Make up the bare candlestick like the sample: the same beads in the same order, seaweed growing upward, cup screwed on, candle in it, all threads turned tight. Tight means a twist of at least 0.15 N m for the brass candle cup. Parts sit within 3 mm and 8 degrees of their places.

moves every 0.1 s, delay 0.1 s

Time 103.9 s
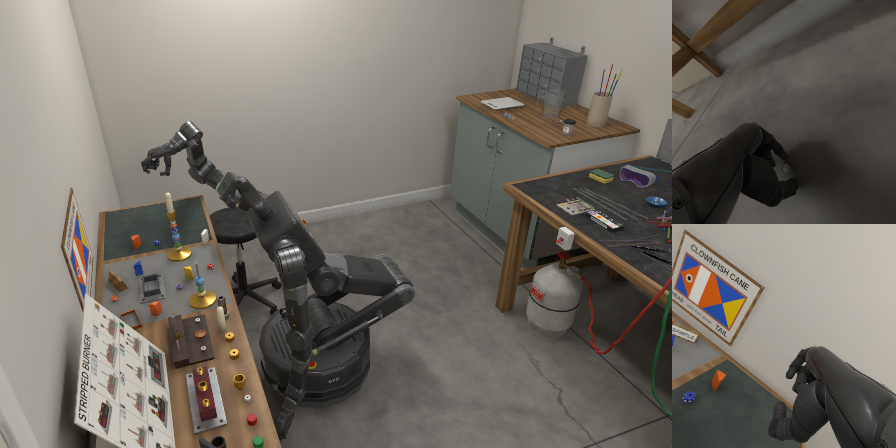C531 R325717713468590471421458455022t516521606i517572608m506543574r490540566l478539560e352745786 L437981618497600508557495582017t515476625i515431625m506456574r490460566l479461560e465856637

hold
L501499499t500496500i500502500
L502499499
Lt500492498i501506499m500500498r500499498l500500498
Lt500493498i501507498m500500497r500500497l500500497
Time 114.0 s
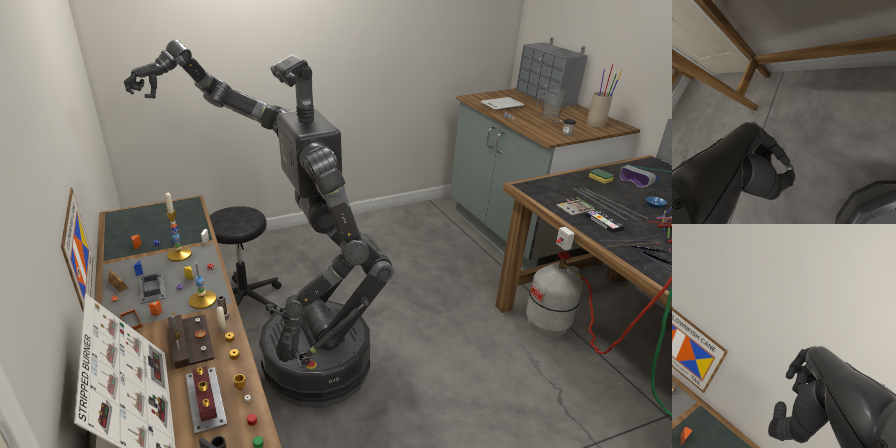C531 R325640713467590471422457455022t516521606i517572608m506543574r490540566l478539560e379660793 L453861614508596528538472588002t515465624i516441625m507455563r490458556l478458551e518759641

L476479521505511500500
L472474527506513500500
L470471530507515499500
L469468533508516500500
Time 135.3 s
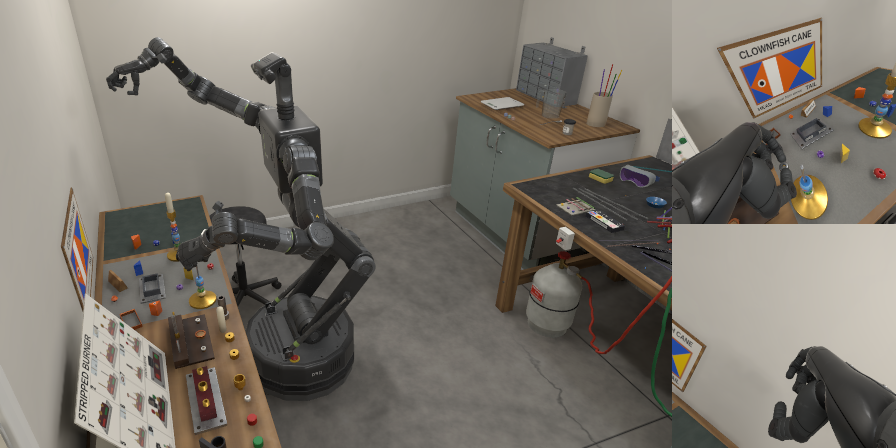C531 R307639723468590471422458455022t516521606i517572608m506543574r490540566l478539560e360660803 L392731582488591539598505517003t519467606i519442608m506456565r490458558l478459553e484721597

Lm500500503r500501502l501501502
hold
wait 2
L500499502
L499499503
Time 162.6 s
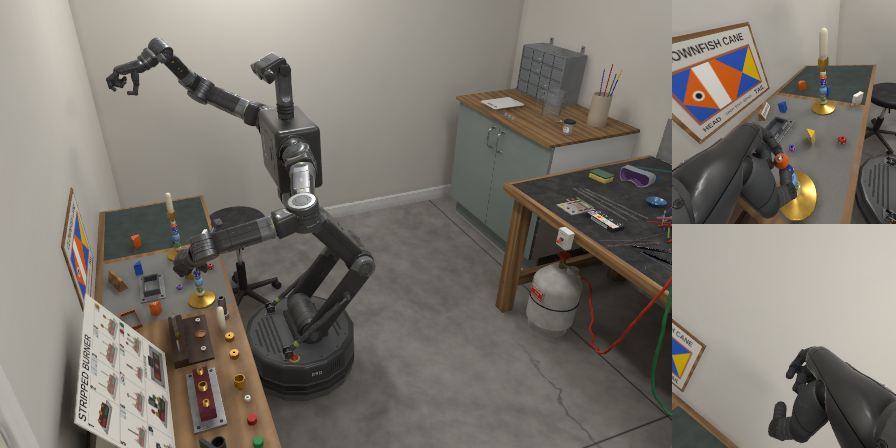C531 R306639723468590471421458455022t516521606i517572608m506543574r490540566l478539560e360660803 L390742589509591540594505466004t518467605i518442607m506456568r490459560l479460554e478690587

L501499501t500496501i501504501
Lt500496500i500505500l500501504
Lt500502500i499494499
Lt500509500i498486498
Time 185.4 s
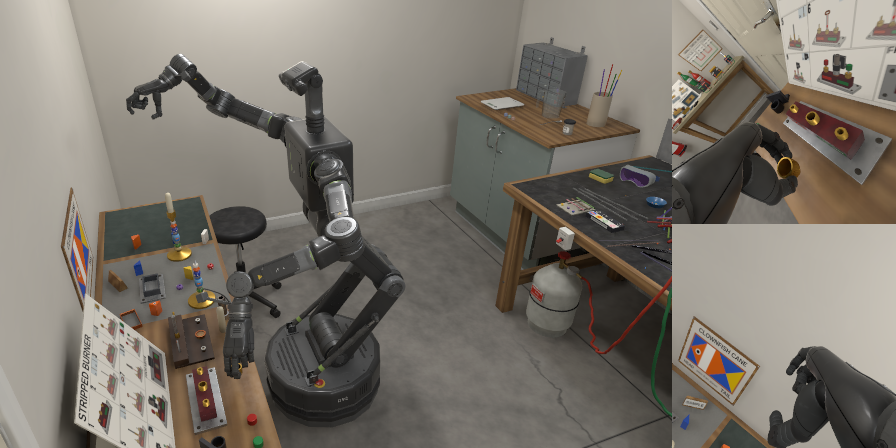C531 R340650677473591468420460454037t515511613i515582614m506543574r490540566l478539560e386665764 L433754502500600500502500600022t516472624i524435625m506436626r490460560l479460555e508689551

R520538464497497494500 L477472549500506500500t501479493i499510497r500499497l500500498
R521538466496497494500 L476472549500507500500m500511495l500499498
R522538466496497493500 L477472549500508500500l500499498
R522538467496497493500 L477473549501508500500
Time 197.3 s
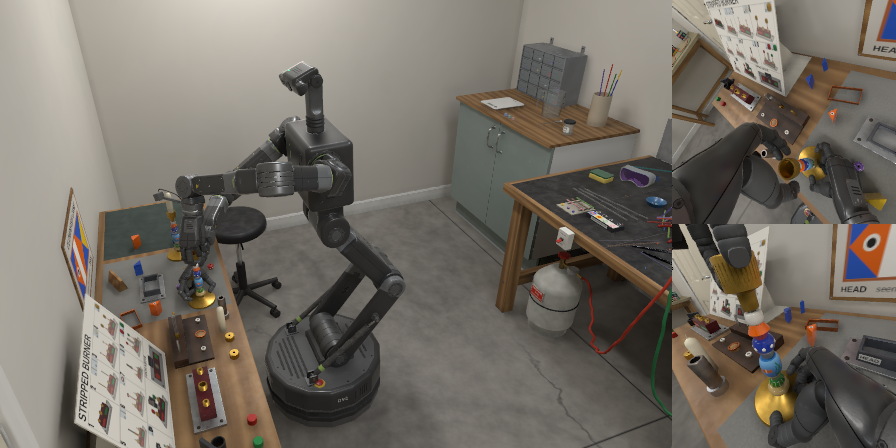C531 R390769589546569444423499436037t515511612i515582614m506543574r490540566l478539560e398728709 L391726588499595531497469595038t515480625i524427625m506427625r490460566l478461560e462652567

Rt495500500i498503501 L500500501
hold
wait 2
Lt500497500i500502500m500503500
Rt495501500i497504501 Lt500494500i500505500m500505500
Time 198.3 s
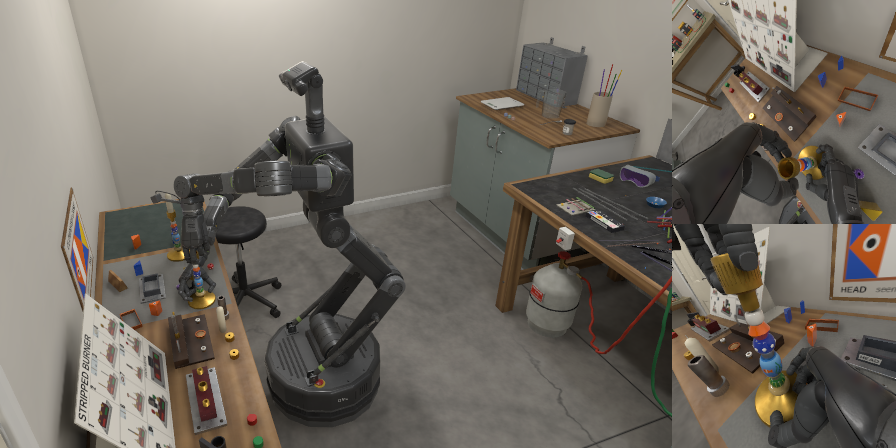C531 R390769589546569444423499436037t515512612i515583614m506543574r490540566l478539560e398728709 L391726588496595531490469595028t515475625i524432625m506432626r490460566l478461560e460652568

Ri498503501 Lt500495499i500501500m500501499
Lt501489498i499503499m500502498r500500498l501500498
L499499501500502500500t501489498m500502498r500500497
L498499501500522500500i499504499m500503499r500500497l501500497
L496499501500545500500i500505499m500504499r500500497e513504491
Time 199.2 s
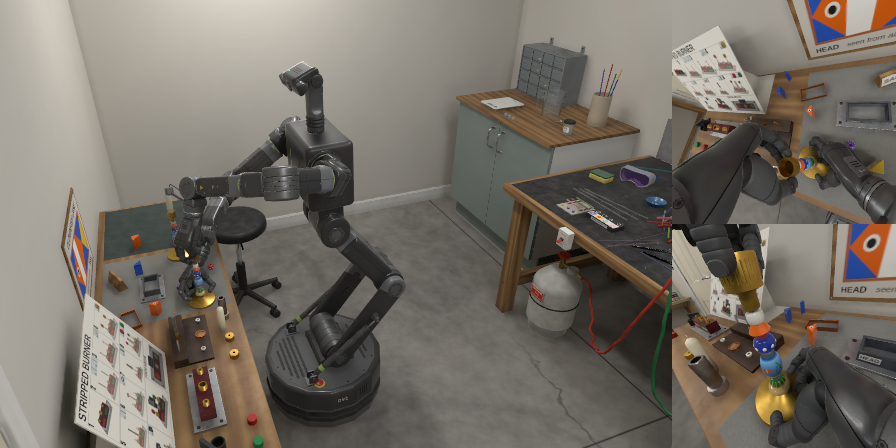C531 R390768589546569444423499436037t515512612i515583613m506543574r490540566l478539560e398728709 L391726588518595525554469578025t515474625i524433626m506434625r490460561l479461555e466655563

L498500505500564500500t502488497i499507498r500499497l500499498e511515490
L499499505500564500500l500499498e506517492
L500499506500563500500l500499498e502521493
Ri498503501 L501499506501562500500r499499499e496524495
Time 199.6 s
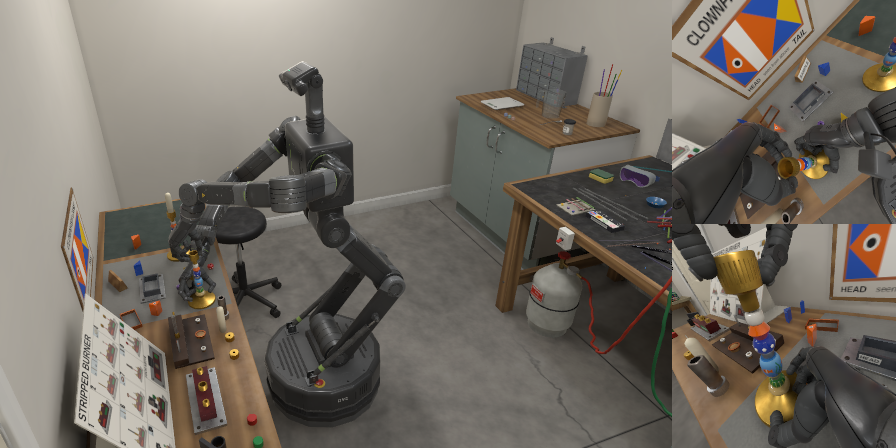C531 R390769589546569444423499436037t515511612i515583613m506543574r490540566l478539560e398728709 L390726588531595502595469510025t515473624i524433625m506434625r490459558l479460553e470660560

L502499505501563499500e492520498
L503500505500564499500
L504500505500565499500r500499499l500499499
L505499504500566499500
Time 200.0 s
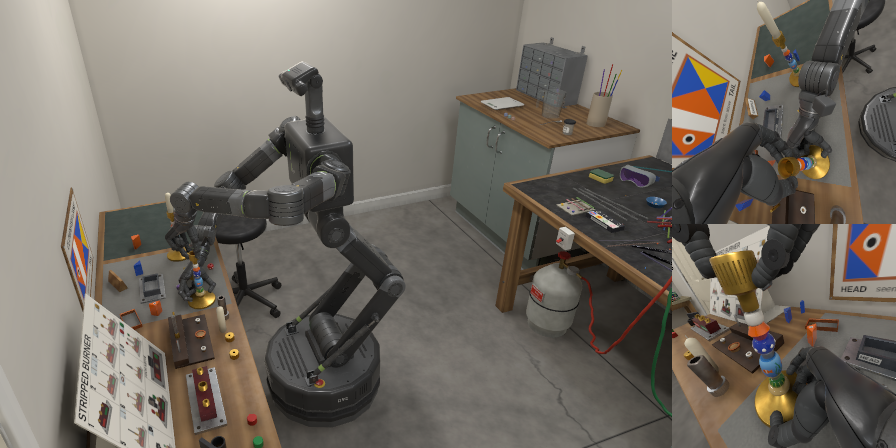C531 R390769589546569444423499436037t515511612i515582613m506543574r490540566l478539560e398728709 L390726588522595478570469436025t515473624i524433625m506434625r490459557l478459551e468668559

L505499503500566499500e479506509
L505499502500566499500e480504510
L506499500500566499500e479501511
L505500499500566499500e482499511
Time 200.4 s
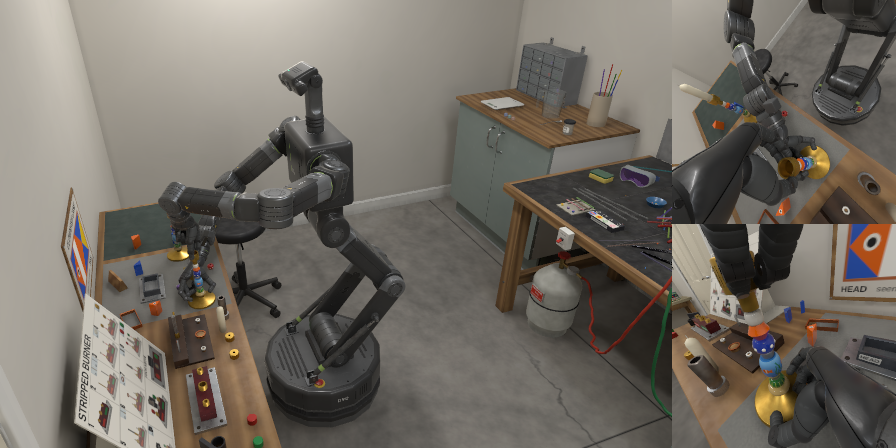C531 R390769589546569444423499436037t515511612i515582613m506543574r490540566l478539560e398728709 L390726589497595469495469405025t515474624i524433625m506434625r490458556l478458551e460671562

L505499498499565499500e485497510
L504499498499564500500e486497509
L503499498499548499500e492497506
Ri498502501 L502499499499524499500
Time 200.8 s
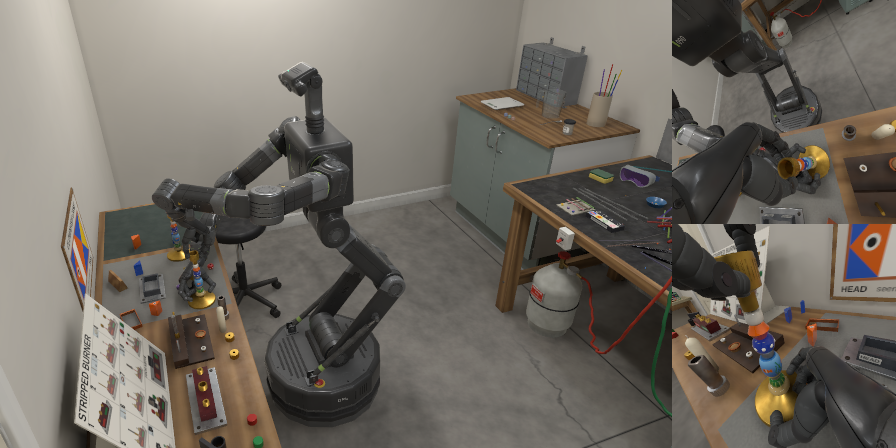C531 R390769589546569444423499436037t515512612i515583613m506543574r490540566l478539560e398728709 L391726589474595482424469444025t515474624i524433625m506434625r490458556l478458551e454671565

hold
hold
L501499500500499500500t502489498i499505499r500499500
L501499500500498500500t501495499i500502499m500502499
Rt496501500 L501499500500497501500t500501500i500499500m500499500r500501500
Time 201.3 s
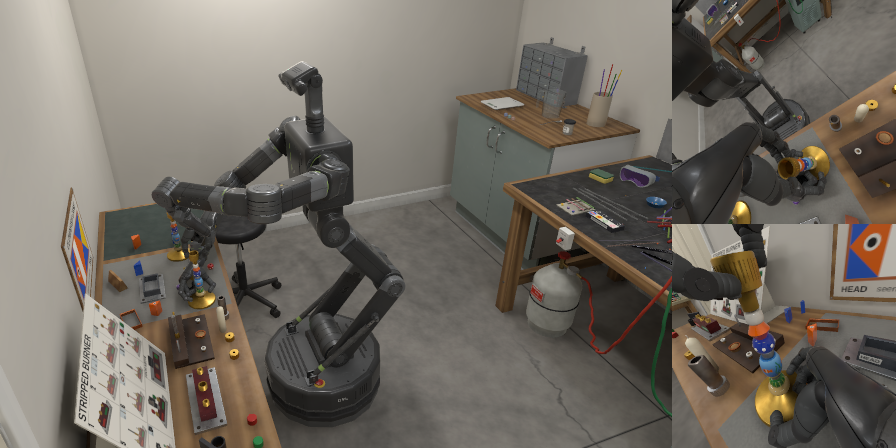C531 R390769589546569444423499436037t515512612i515583613m506543574r490540566l478539560e398728709 L391726589472595488413470461025t515474625i524433625m506435625r490457556l478458551e453670566

L501499500500493501500r500501500
L500499501500475500500t500501500i500498500m500498500
L498499502500455500500t501501500i500497500m500497500e508501495
L497499502500441500500t501503500i500496500m500496500
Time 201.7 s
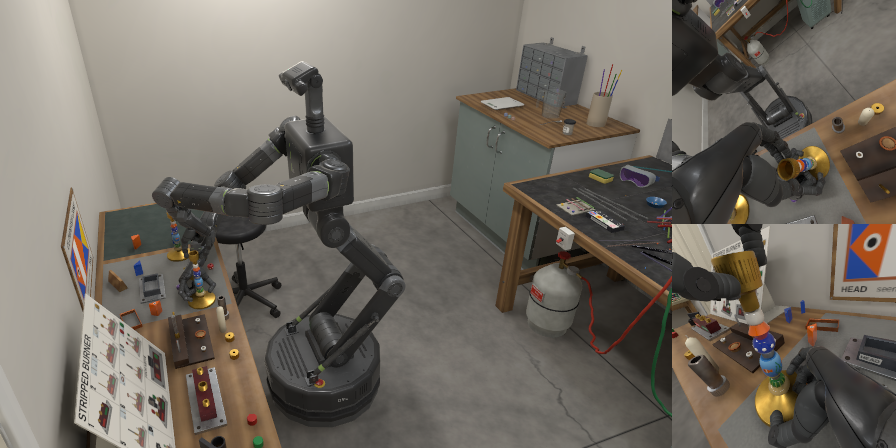C531 R390769589546569444423499436036t515512612i515583613m506543574r490540566l478539560e398728709 L391726589474595484419469450029t514477625i524432625m506433625r490458556l478458551e454671566

L497499502500436500500i500496500m500495500r500500503l501502502e516496491
L497500502500435500500m500496500r500501503l501502505
Ri497501502 L496499501500435501500r500501507l500501504
L496499501500435501500l500501503e522494490
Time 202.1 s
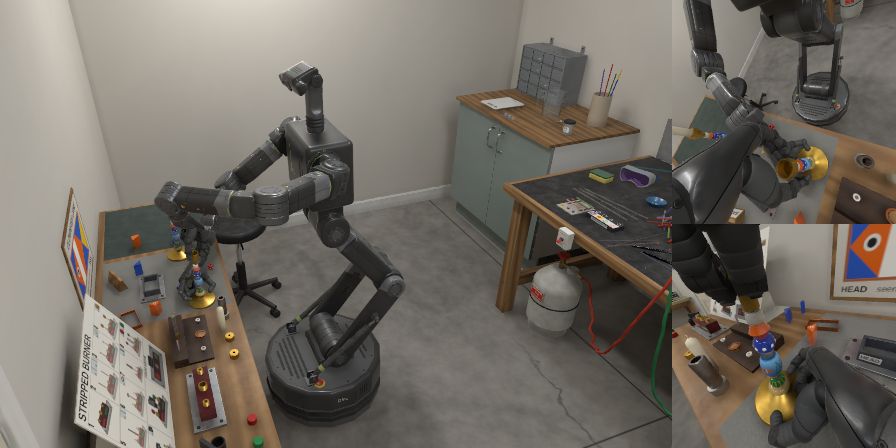C531 R390769589546569444423499436036t515512612i515583613m506543574r490540566l478539560e398728709 L391726589495595469482469407037t515479625i524428625m506428625r490459558l479460553e459670563

Ri497501501 L496499500500434501500r500501504l500500503e520490492
L497499499500434500500r500500502l500500503e519487494
L497498498500435500500r500500502l500500503
L498499498500436501500r500500502
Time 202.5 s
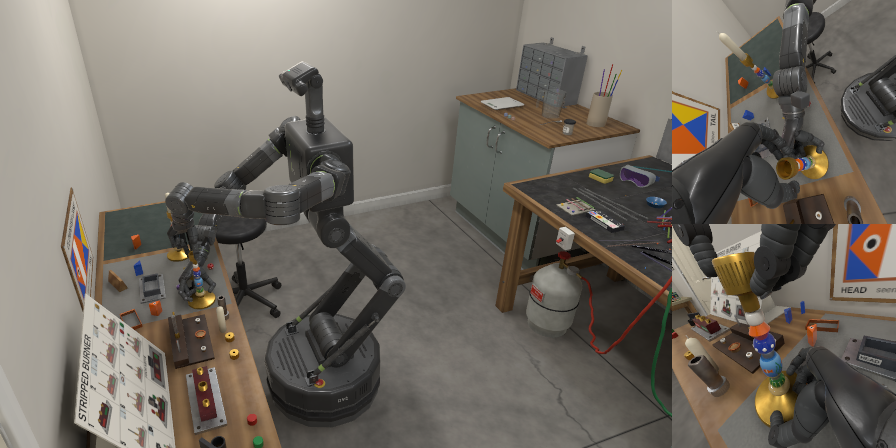C531 R390768589546569444423498436036t515512612i515582614m506543574r490540566l478539560e398728709 L390726588520595476560468427038t515480625i524427625m506427625r490460564l478461557e466667559

Ri498501501 L498499499500437501500
L499499498500438501500l501500501e504484503
L499499498500438500500
L500499497500436500500
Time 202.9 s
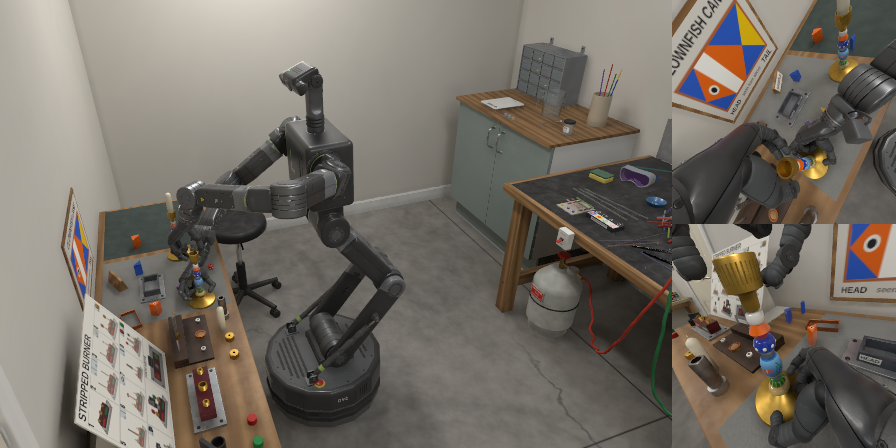C531 R390768589546569444423498436036t515512612i515583614m506543574r490540566l478539560e398728709 L390726588531595499595469497038t515480625i524427625m506427625r490460566l478461559e470662559

L501500498500435500500e490486509
Ri498501500 L502500498500435500500
L502499499500435500500e483484514
Ri499501500 L502499499500435500500
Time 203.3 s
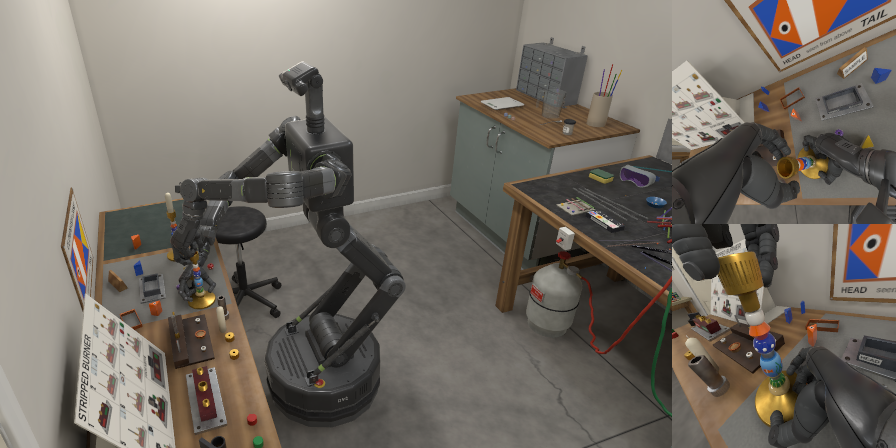C531 R390768589546569444423498436036t515512612i515583614m506543574r490540566l478539560e398728709 L391726588518595525556469577038t515480625i524427625m506427625r490460566l479461560e466655563

L502499500500437500500
L502500500500454499500
Ri498500501 L501499501500478499500
Rt496500500 L500499501
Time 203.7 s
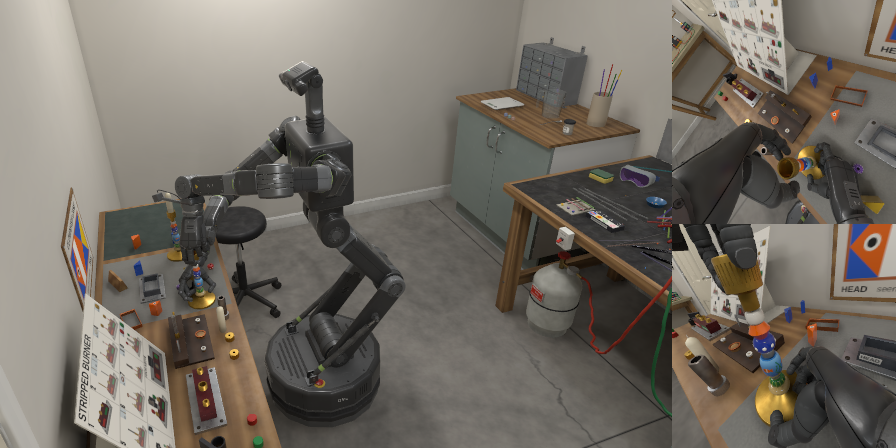C531 R390769589546569444423499436036t515512612i515583613m506543574r490540566l478539560e398728709 L391726588498595531494469595038t515480625i524427625m506427625r490460566l479461560e461653567

hold
hold
Ri498500501 Lt500494499i500504500m500505500
hold
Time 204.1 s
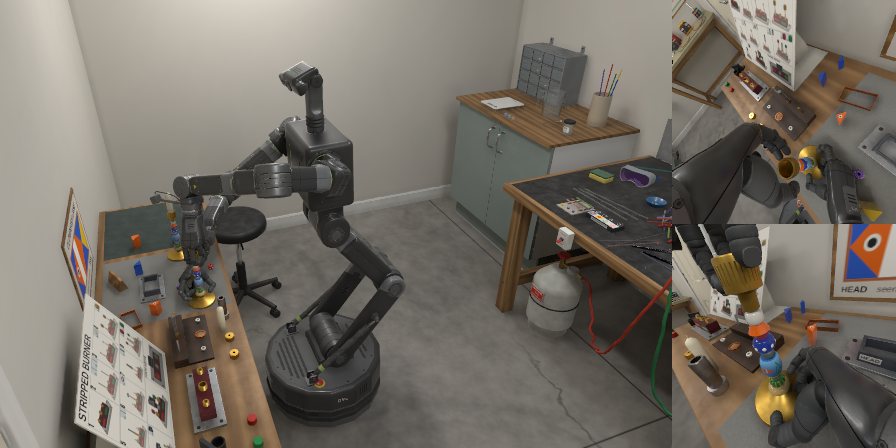C531 R390769589546569444423499436037t515511612i515583613m506543574r490540566l478539560e398728709 L391726588497595531489469594038t515480625i524427625m506427625r490460566l479461560e460653567

Lt500494500i500504500m500505500
Rt496501500 Lt500501500i500504500m500505500
Li500504500m500505500
Li500504500m500501500
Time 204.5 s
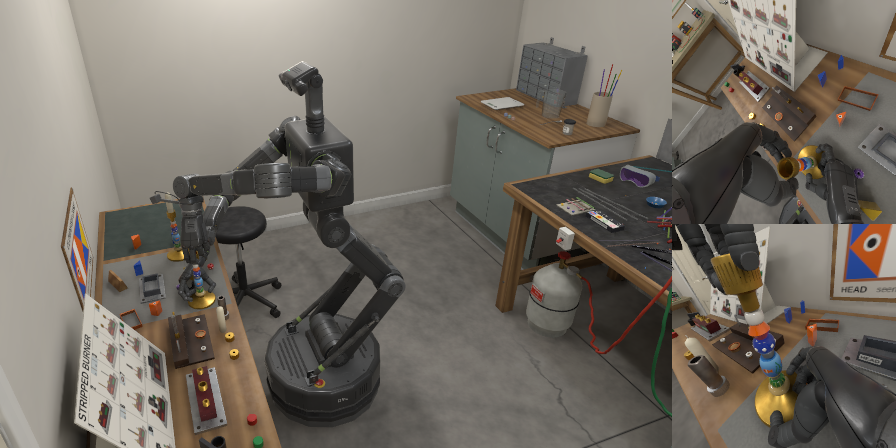C531 R390769589546569444423499436037t515511612i515582613m506543574r490540566l478539560e398728709 L391726588497595531490469594028t515476624i524432625m506433626r490460566l479461560e460653567

Lt500495499i499501500m500502499
Lt500490498i499502499m500503498r500500498l500500498
Lr500500497
Rt496502500 Lt500492499i500503499m500504499l501500497
L499499501500509500500r500500497e503497500
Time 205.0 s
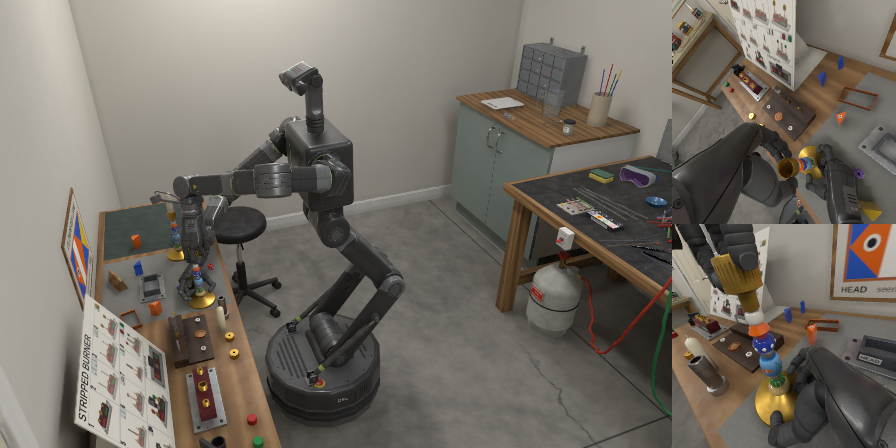C531 R390769589546569444423499436037t515511612i515582613m506543574r490540566l478539560e398728709 L391726588497595531490469594026t515474624i524433625m506434625r490460564l479461558e460653567

L498499501500531500500r500500497l501500498
L497499501500552500500i499504499r500500497l500500498
L497500502500563500500e520508486
L497500503500566500500t500492498m500505498r500500497l500500498
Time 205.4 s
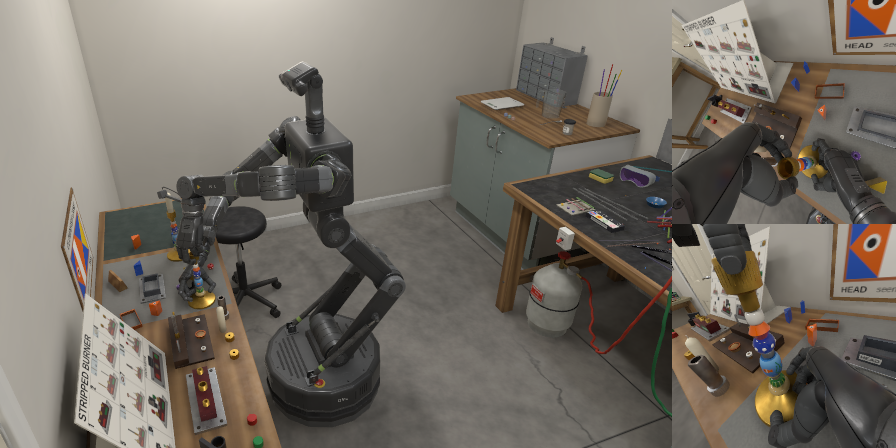C531 R390769589546569444423499436036t515512612i515583614m506543574r490540566l478539560e398728709 L391726588511595529533469589026t515474624i524433625m507434626r490460561l479461555e463654565

L497500504500565500500t500491498i499505499m500506498l500499498
L498500504500565501500t500490498r500499498l500499498e514514489
L499500505501564501500r499499498l500499498e509513492
L500499505501563500500
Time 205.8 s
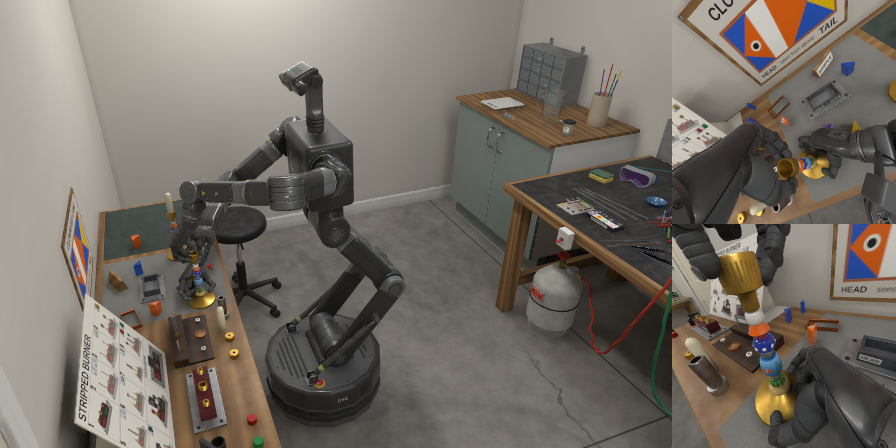C531 R390769589546569444423499436036t515512612i515583614m506543574r490540566l478539560e398728709 L390726588530595510590469531025t515474624i523433625m507434625r491460558l479460553e469659561

L500500505500562500500r500499499l500499499
L501500505500563500500
L502500504500564500500e491514500
L503500504500565500500r499499499e486511503
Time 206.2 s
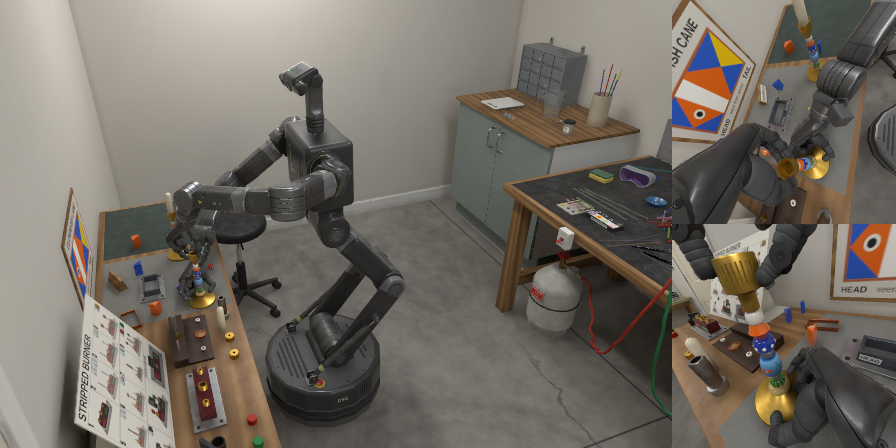C531 R390769589546569444423499436036t515512612i515583614m506543574r490540566l478539560e398728709 L390726588527595484583469454025t515474624i523433625m506434625r490459557l478459551e469665559

L504500503500565500500e483510505
L504500503500566499500e481510507
L504500502500567499500e479508509
Ri498499500 L504500501500566499500e479507510
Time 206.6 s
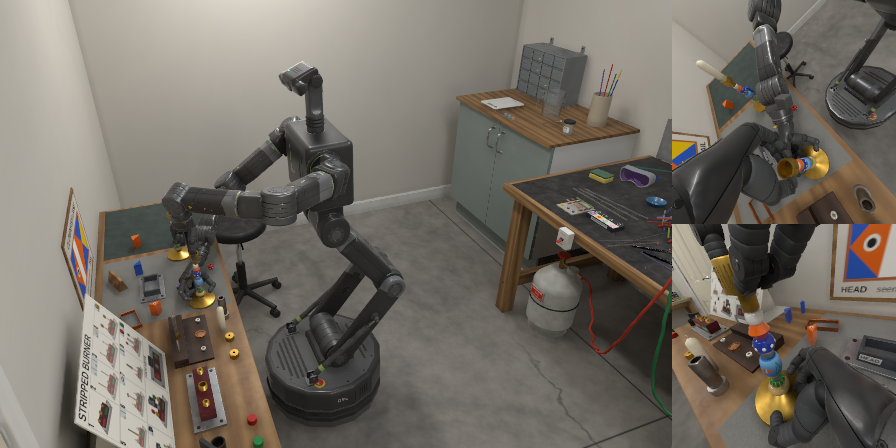C531 R390769589546569444423499436036t515512612i515583614m506543574r490540566l478539560e398728709 L390726589505595469518469407025t514474624i523434625m506434625r490458556l478459551e463669560

L504500500500566500500e481504510
L504500499500565500500t501491498i500503499m500505498r500499500e482502510
L503499498499565500500t501492498m500504499e485501509
L503499498499560500500t501491498
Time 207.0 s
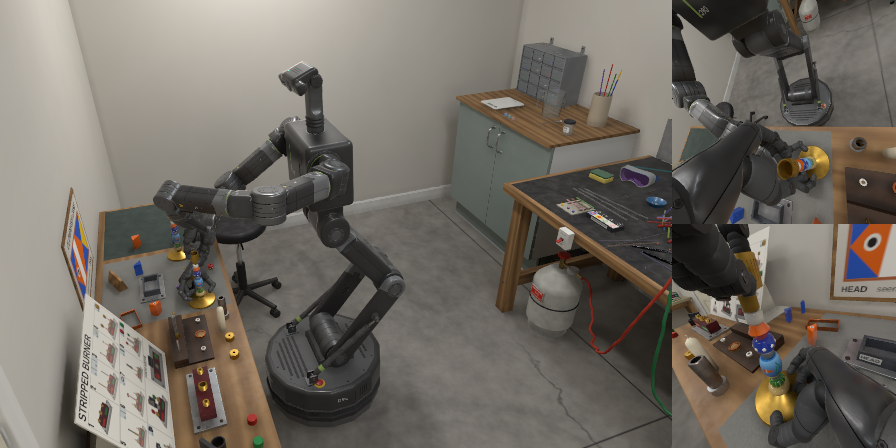C531 R390769589546569444423499436037t515512612i515583613m506543574r490540566l478539560e398728709 L391726589479595477439469427025t515475624i523434625m506434625r490458556l478459551e456670564

L502499499499538499500t501492498i500502500
L501500500500516499500
Ri498499501 L500499500
Lt501490498i500503499
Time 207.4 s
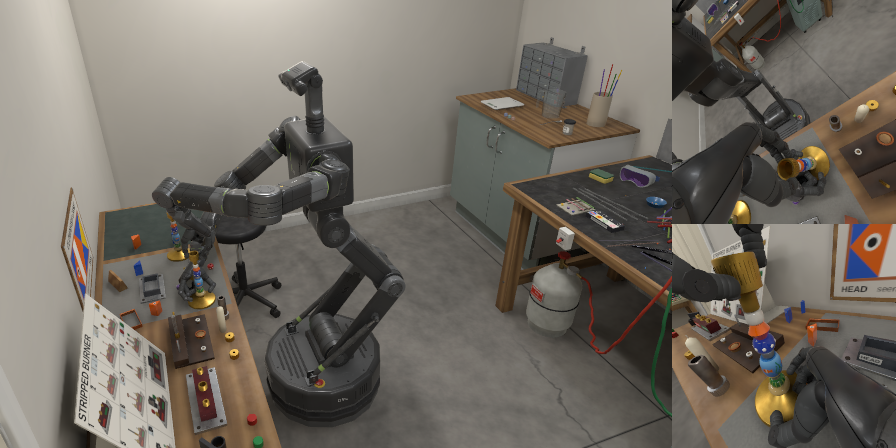C531 R390769589546569444423499436037t515512612i515583613m506543574r490540566l478539560e398728709 L391726589472595488413470461026t515475624i524434625m506435625r490457556l478459551e453671566

hold
Lt500495499i500501500m500502499
L500499500499498500500t500501500i500499500m500500499
Lm500499500
L500500501500497501500t500502500i500498500m500498500
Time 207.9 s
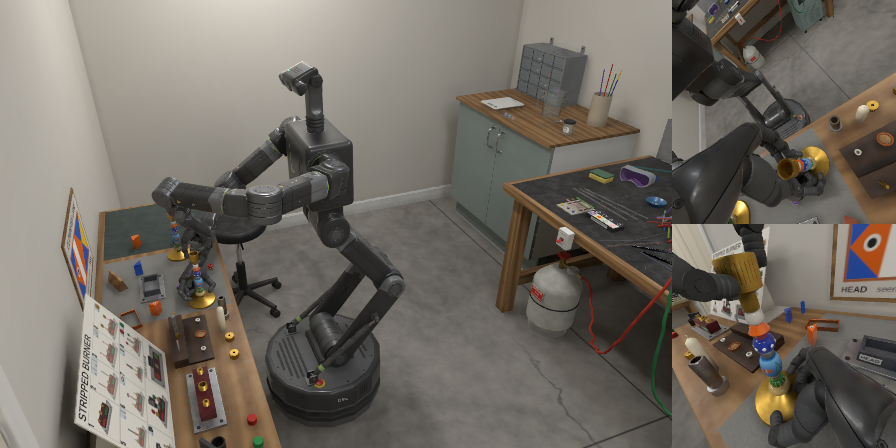C531 R390769589546569444423499436036t515512612i515583613m506543574r490540566l478539560e398728709 L391726588472595487414470460027t515476624i524433625m506434625r490457556l478459551e453671566

L500500501500484501500t500502500i500497500m500498500e504497498
L499499502500463500500t500504500i500496500m500497500
L498498503500446500500i500496500m500494500r500501504l500501503
L497500503500438500500t500501500m500495500e513499492
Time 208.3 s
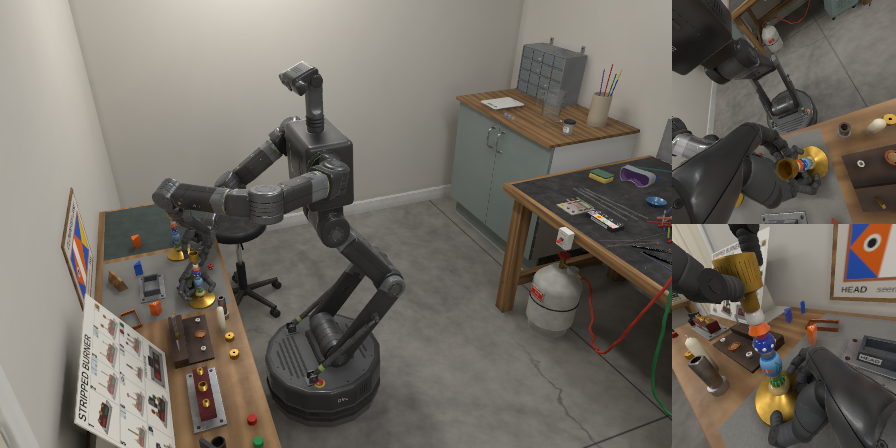C531 R390769589546569444423499436036t515512612i515583613m506543574r490540566l478539560e398728709 L391726588477595479430469435034t515479624i524430625m506431625r490457556l478459551e454671565

L497500502500435500500m500497500r500503504l501503504
L497499502500434501500r500501505l501501504e519494490
L496499501500434501500i499499500r500501505l501501504
L496499500500435501500r500499503
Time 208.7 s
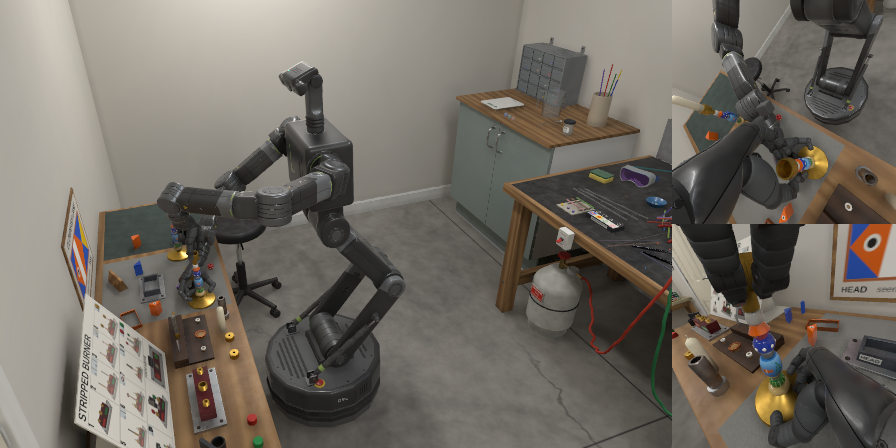C531 R390769589546569444423499436036t515512612i515583613m506543574r490540566l478539560e398728709 L391727589505595469515468406037t515479624i524428625m506427625r490460564l479461557e462669561

L497498499501435501500r500500502l500500502e521490492
L498499499501435501500
L498498499500435500500
L498500499500437500500e510485500
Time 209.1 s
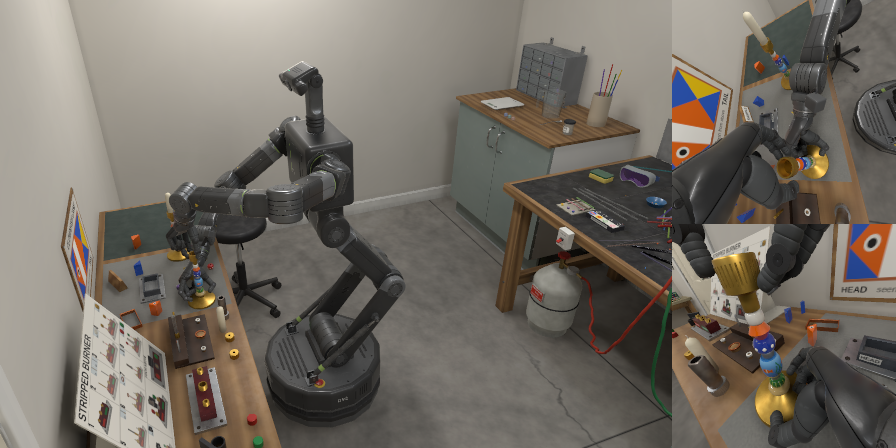C531 R390769589546569444423499436037t515511612i515583613m506543574r490540566l478539560e398728709 L390726588525595481576469443037t515479624i523427625m506427625r490460566l479461559e468666559

L498499498500438500500
L499499497500437501500
Ri498498501 L500499497500436500500e498483506
L501499498500435500500
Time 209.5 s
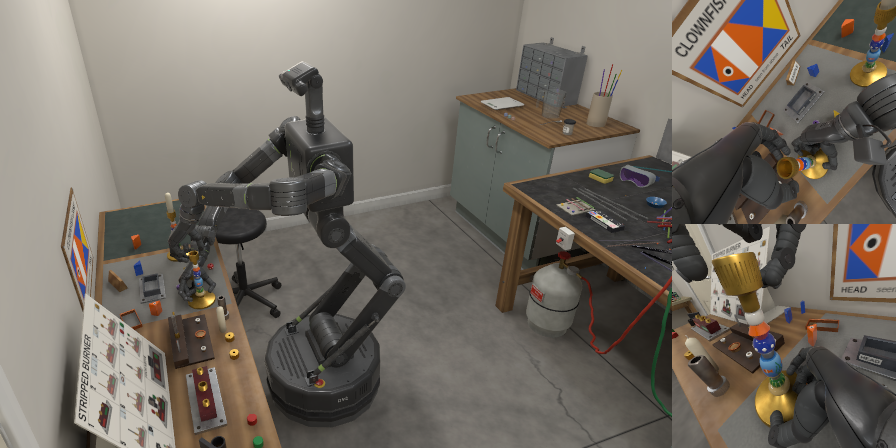C531 R390769589546569444423499436037t515512612i515583614m506543574r490540566l478539560e398728709 L390727588530595510590469529037t515479624i523427625m506427625r490460566l479461559e470659560

L502499498500436500500
L502500498500435500500e484486513
L502499499500434500500
L502499500500434499500
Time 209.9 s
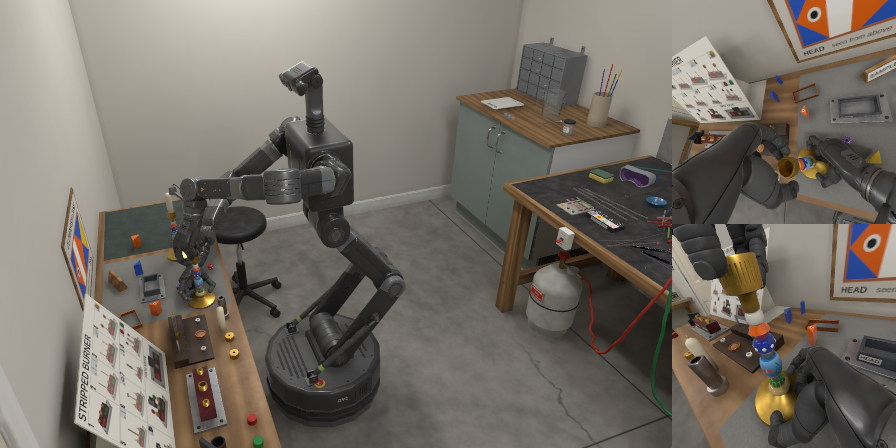C531 R390768589546569444423498436036t515511612i515582614m506543574r490540566l478539560e398728709 L391727588511595529536469588037t515479624i523427625m506427625r490460566l479461559e465654564

Ri499499500 L503499500499445499500e482493513
L502500501499469499500
Rt496503500 L500499501500489500500
hold
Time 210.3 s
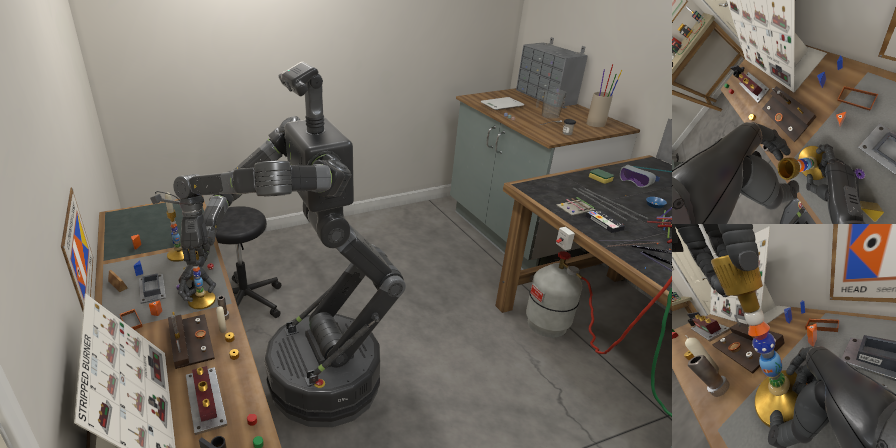C531 R390769589546569444423499436036t515512612i515583613m506543574r490540566l478539560e398728709 L391726588497595530490469595037t515479624i523427625m506427625r490460566l479461559e460652568

L500499501500500500500
Rt496502500
Lt500498500i500501500m500502500
Lt500495500i500504500m500505500
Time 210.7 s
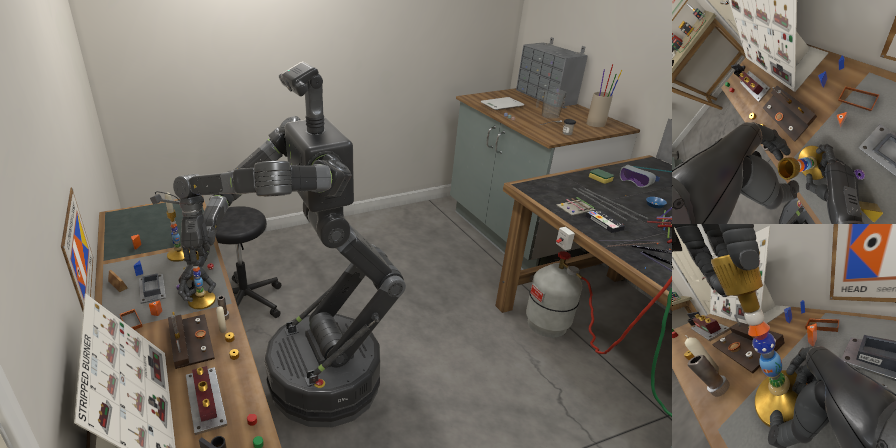C531 R390769589546569444423499436036t515512612i515583613m506543574r490540566l478539560e398728709 L391726588497595531489469595037t515479624i523427625m506427625r490460566l479461559e460652568

Ri498498501 Lt500495500
Lt500495500i500504500m500505500
Lt500501500i500504500m500505500
Lt500501500i500504500m500505500
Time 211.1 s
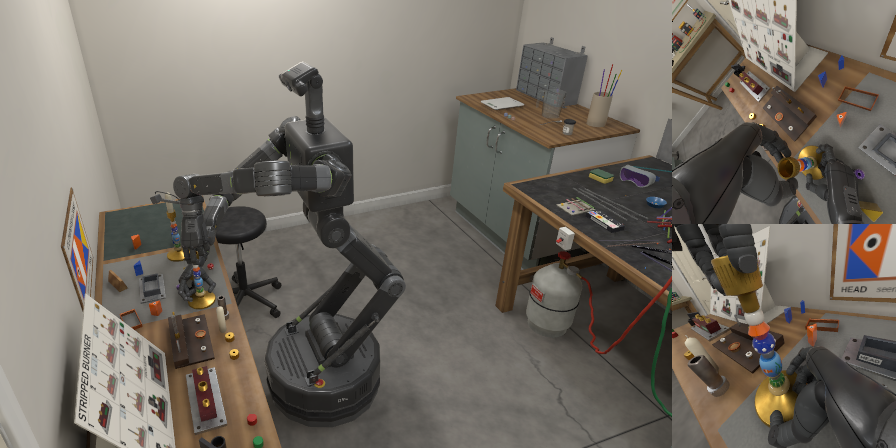C531 R390769589546569444423499436036t515512612i515582614m506543574r490540566l478539560e398728709 L391726588497595531489469595028t515475625i523431625m506433625r490460566l479461559e460652568

Lt500498500i501500500m500501500
Lt501493499i500501500m500501499
Lt501489498i500503499m500503498r500500497l501500498
Ri498498500 Lt501488497i499505499m500505498
L499499500500503500500i499506498r500500497l501499497
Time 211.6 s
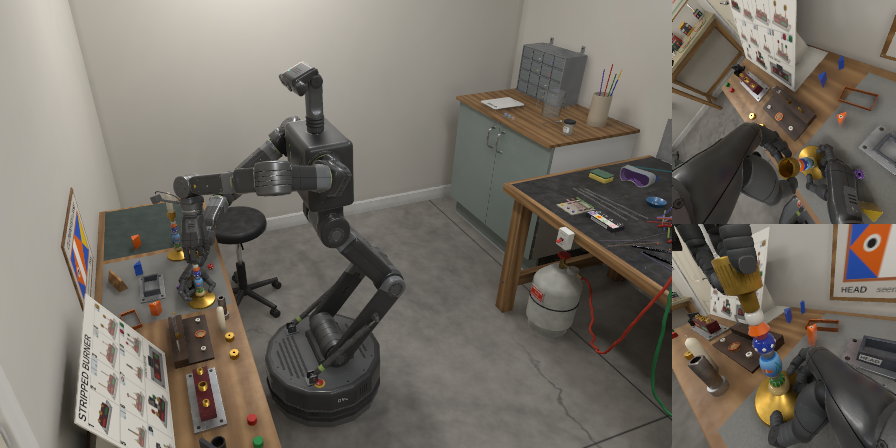C531 R390769589546569444423499436036t515511612i515582614m506543574r490540566l478539560e398728709 L391726588497595531489469595026t515474624i524432625m507434625r490460563l479461558e460652568

L498499500500522500500t501489497m499506498r500500497l501500497
L497499501500545500500l501500498e514504490
L496499502500560500500m500506498r500500497l500500498
L496499503500565500500l500500498
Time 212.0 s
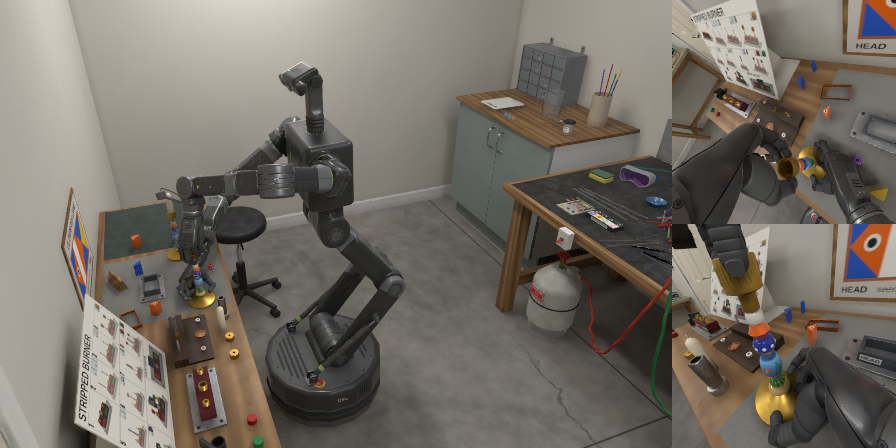C531 R390769589546569444423499436036t515512612i515582613m506543574r490540566l478539560e398728709 L391726588512595528535469588025t515473624i523433625m506434625r490460560l479461555e464654565

L497499504501566500500r500499497l500500498e517513487
L497499504501565500500e515512489
L498499505500564500500t500489498i499506499r500499498l500499498e511513491
L499499506500563501500e507516492
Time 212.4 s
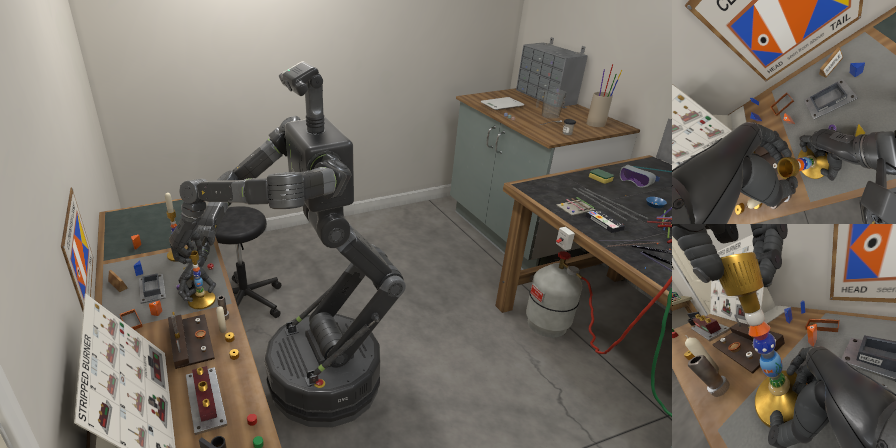C531 R390769589546569444423499436037t515511612i515582613m506543574r490540566l478539560e398728709 L390726588529595512587469539025t515473624i524433625m506434625r490459558l479461553e469657561

Ri499498501 L500499506501563500500e503516494
L501499505501563500500m500505498r500499499l500499499e498516496
L502500505500563500500e493514499
L503500505500564500500m500506498r499499499
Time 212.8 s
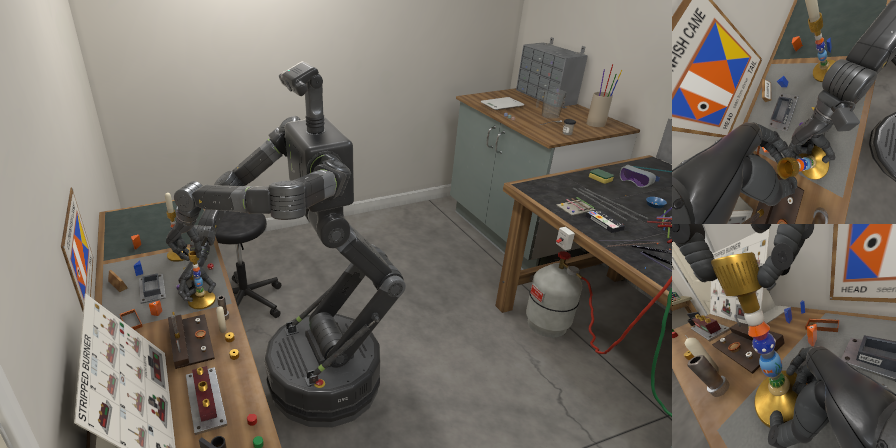C531 R390769589546569444423499436037t515511612i515582613m506543574r490540566l478539560e398728709 L390726588528595487587469461025t514473624i523433625m506434625r490458557l478459551e470663559

L504500504500566499500
Rt496503500 L504499503500566499500e482511506
L504499502500566500500e480508508
L505500502500566500500e481505509
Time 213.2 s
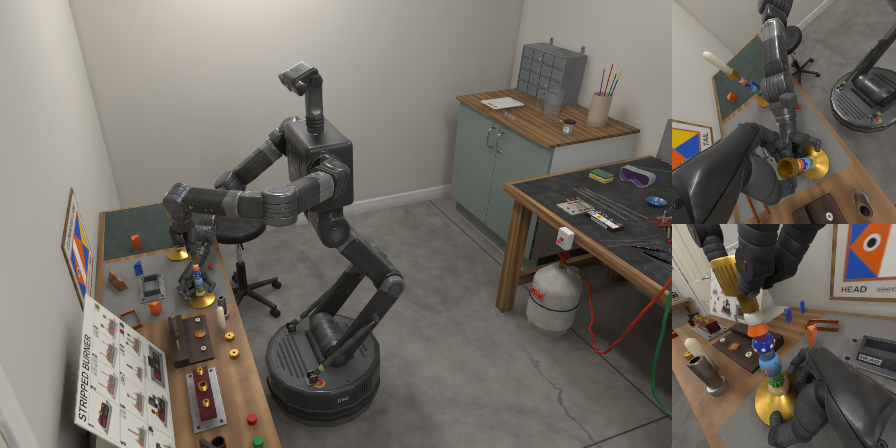C531 R390769589546569444423499436037t515511612i515582614m506543574r490540566l478539560e398728709 L390727589505595469516469406025t514474625i523433625m506434625r490458556l478459551e462669561

L505500501500566499500e481505510
Ri498499500 L505499499499566499500e480502511
L504499499499565499500e484500510
L503499498499564500500e488499508
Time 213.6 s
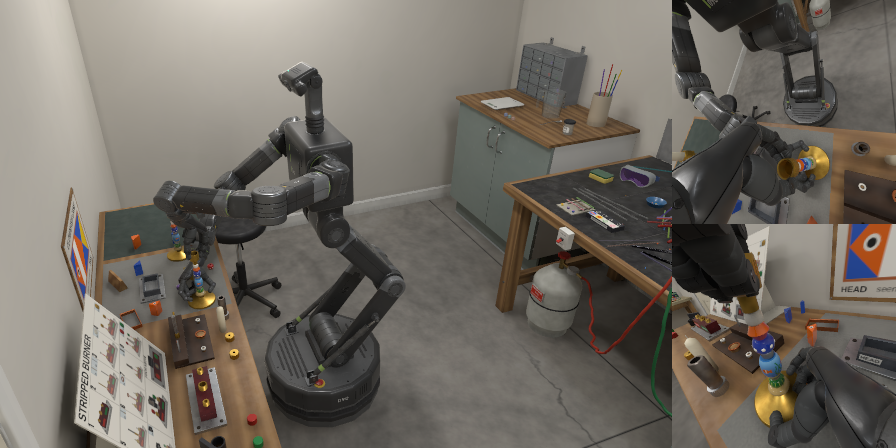C531 R390769589546569444423499436037t515511612i515582613m506543574r490540566l478539560e398728709 L391727589482595475445469422025t514474625i523434625m506435625r490458556l478459551e457670564

L502499498500548500500
L501499499500524500500
Rt496503500
hold
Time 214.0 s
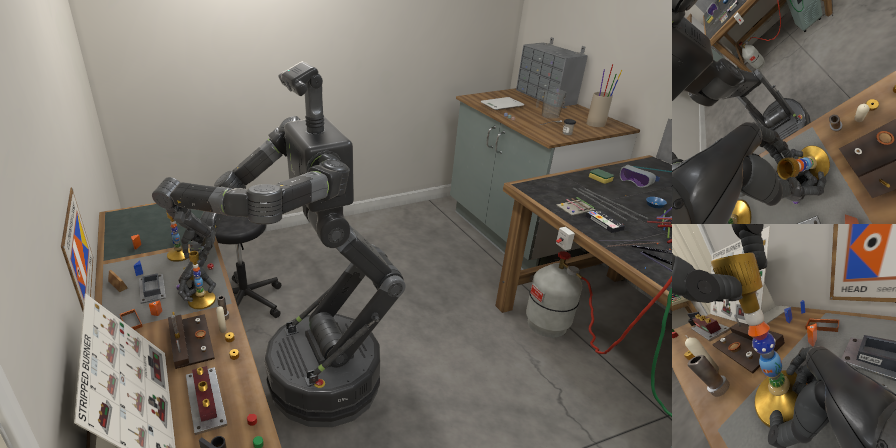C531 R390769589546569444423499436036t515511612i515582613m506543574r490540566l478539560e398728709 L391727589471595488413469461025t514474625i523433625m506435625r490458556l478459551e453670566

hold
L501499500499498500500t501492498i500503499m500503499r500499500
Ri498499501 Lt500498500i500501500m500501500r500499500
L500499501500497500500t500501500i500499500m500499500r500501500
L500499501500493500500t500501500i500498500m500498500r500501500
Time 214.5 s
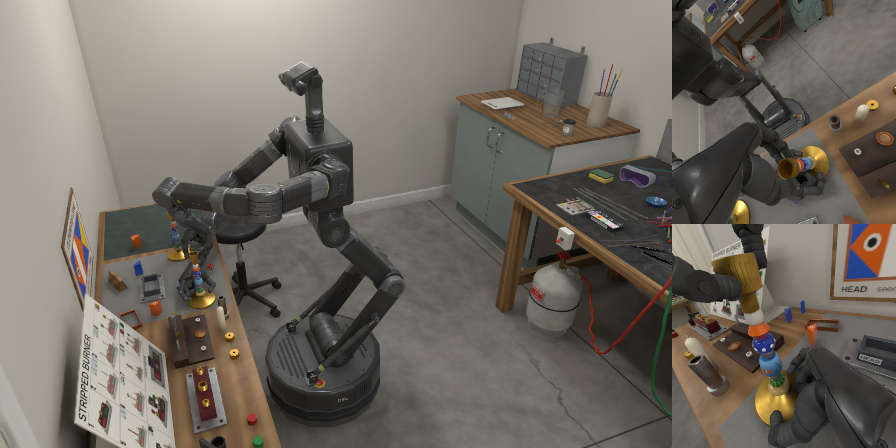C531 R390769589546569444423499436036t515511612i515582613m506543574r490540566l478539560e398728709 L391727589472595487414469460026t514475625i523433625m506435625r490457556l478459551e453670566

L499500502500475500500t500502500i500498500m500497500
L499500502500456500500t500502500i500497500m500497500e507501495
L498500502500442500500t501505500i500495500m500494500r500501502l500501501
L497499502500436500500t501503500i500497500r500502503l501502505e515498491
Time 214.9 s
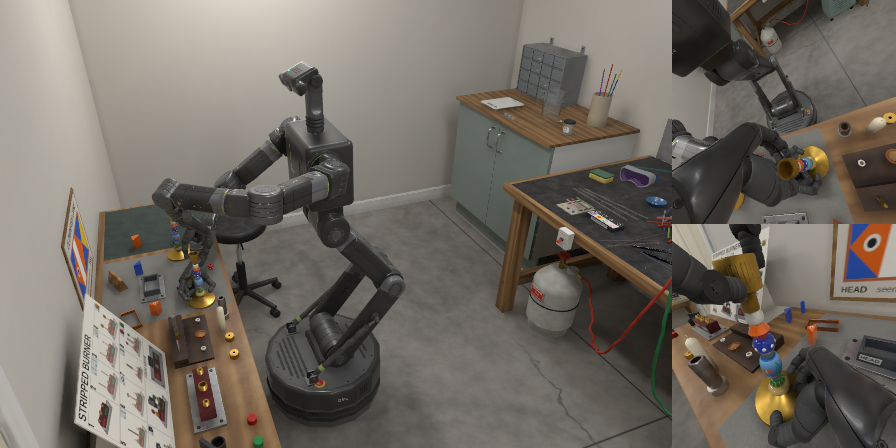C531 R390769589546569444423499436036t515511612i515582613m506543574r490540566l478539560e398728709 L391727589479595477436469430032t514478625i523430625m506431625r490458556l478459551e455671564

Ri499499501 L497499503500435501500r500501506
L497498501500434501500r500500504e520492490
L496498500500434501500t500499499r500500502l500500502
L496499500500435500500m501500500r500500502l500500502
